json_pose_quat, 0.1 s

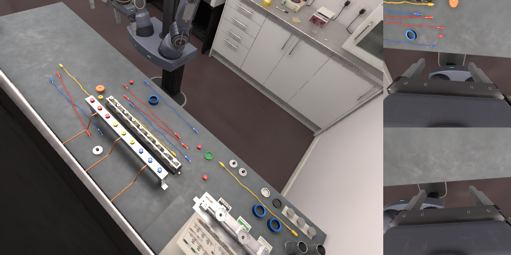R 352 -275 285, -1 0 -100, 1 -100 0, 110. L 363 106 342, -1 1 -100, -1 -100 -1, 110. Base. Camera 905 904 956, -49 -24 -84, -67 72 18
{"right": {"position": [0.352, -0.275, 0.285], "rotation": [0.002, 1.000, 0.005, -0.004], "gripper": 0.110}, "left": {"position": [0.363, 0.106, 0.342], "rotation": [0.003, -1.000, 0.005, 0.003], "gripper": 0.110}, "base": [0.000, 0.000, 0.000]}

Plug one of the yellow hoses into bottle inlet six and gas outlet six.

{"right": {"position": [0.367, -0.271, 0.276], "rotation": [0.020, 0.999, 0.044, -0.021], "gripper": 0.070}, "left": {"position": [0.366, 0.115, 0.333], "rotation": [0.020, -0.998, 0.049, 0.017]}}
